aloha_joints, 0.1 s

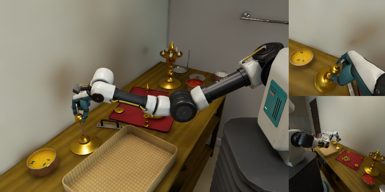R joints 57 -4 55 -15 -72 44, 729 -215 160, 16 22 -96, 80 -60 0, 19, tips 16 23 124, 15 69 125, 7 45 62, -10 43 55, -22 42 51. Torso joints 321. Base. Camera 423 505 728, 4 -84 -54, -100 -3 -2
[1.000, -0.070, 0.962, -0.269, -1.253, 0.771, 0.20, 0.016, 0.023, 0.124, 0.015, 0.069, 0.125, 0.007, 0.045, 0.062, -0.010, 0.043, 0.055, -0.022, 0.042, 0.051, 0.321, 0.000, 0.000, 0.000]

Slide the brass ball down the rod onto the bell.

[0.953, -0.068, 0.888, -0.281, -1.132, 0.804, 0.05, 0.018, 0.039, 0.121, 0.017, 0.054, 0.121, 0.007, 0.044, 0.063, -0.010, 0.043, 0.056, -0.021, 0.041, 0.051, 0.321, 0.000, 0.000, 0.000]
